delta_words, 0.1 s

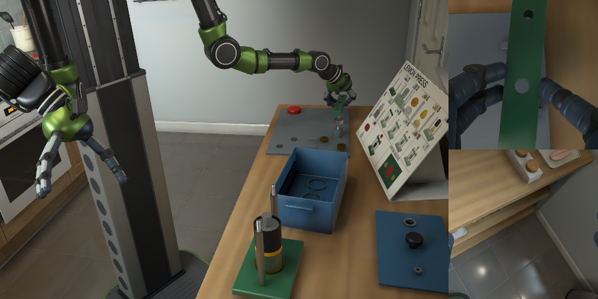R -285 373 622, 29 71 -64, -68 -32 -66, 126, tips 0 -75 146, 12 74 147, -12 74 147. L 387 630 1483, 19 86 47, 93 0 -37, 26, tips 0 21 145, 12 -22 146, -12 -22 146. Base. Camera 707, -4 47 88, 100 9 0

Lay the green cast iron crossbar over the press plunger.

R left 1 tipaway 0i500500500m500500500 L left 13 up 21 near 31 cw 11 tipright 1 close 15t500480492i500517494m500515495 B500500500
